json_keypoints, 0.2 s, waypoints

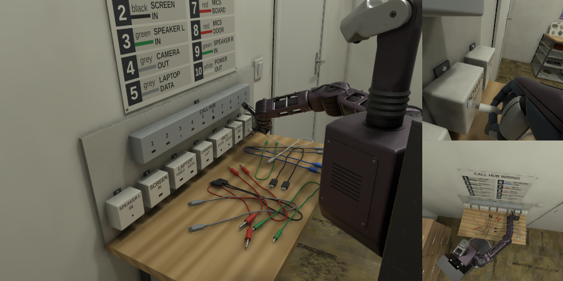R 731 -186 915, 48 22 -85, 39 -92 -2, 0, tips 11 31 89, 15 48 93, 5 38 53, -9 37 48, -18 35 43. Base. Camera -294 518 1422, 82 -40 -40, -46 -89 -5
{"arm": {"points": [673.2, -212.7, 1017.0, 726.8, -176.6, 915.3, 734.6, -195.1, 914.9], "thumb": [11.4, 30.7, 89.0], "index": [15.2, 47.6, 92.9], "middle": [5.5, 37.5, 53.5], "ring": [-8.6, 36.5, 47.5], "little": [-18.2, 35.1, 43.3]}, "base": [0.0, 0.0, 0.000]}

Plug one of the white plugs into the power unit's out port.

{"arm": {"points": [679.6, -201.7, 1018.4, 733.7, -164.9, 917.3, 741.0, -183.7, 916.4], "thumb": [17.6, 52.1, 74.8], "index": [21.1, 23.6, 73.2], "middle": [5.5, 37.5, 52.8], "ring": [-8.7, 36.8, 47.2], "little": [-18.5, 35.1, 42.7]}, "base": [-0.1, -0.1, -0.001]}
